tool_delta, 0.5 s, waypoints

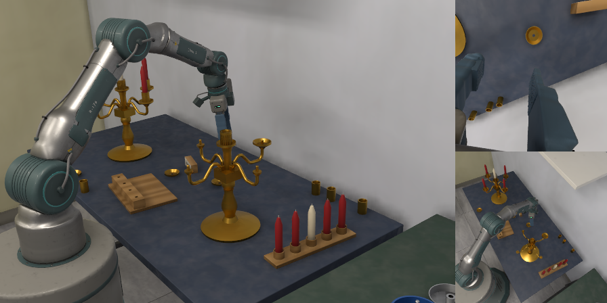R -33 633 1683, 14 98 15, 9 -16 98, 70. Base. Camera 841, -2 39 92, 100 5 0

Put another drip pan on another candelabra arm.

R552523631498513500500 B500500500
